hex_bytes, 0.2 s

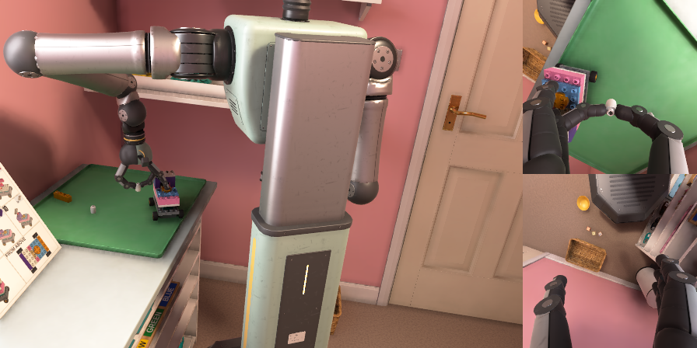R 136 624 1436, 0 100 0, -94 0 -33, 126, tips 0 -75 145, 23 74 147, 0 74 147, -23 74 147. L -315 599 1222, 5 100 3, -89 6 -45, 10, tips 0 16 128, 23 -80 144, 0 -12 130, -23 -84 143. Base. Camera 716, 3 39 92, 100 -9 0

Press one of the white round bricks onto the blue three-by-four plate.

8008008008008008000008008008008008008008008008008008008007605C981F7FD81896BFFF800800800800800800800800800800800800800800800
